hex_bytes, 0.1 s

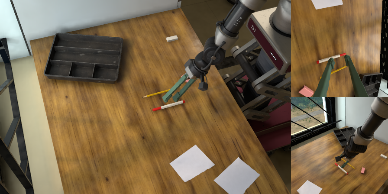R 138 1081 738, -47 87 -14, -79 -48 -37, 36. Camera 1150, 3 83 56, 100 -4 0

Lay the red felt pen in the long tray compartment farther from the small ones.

7F37E781780C7F9A60A03
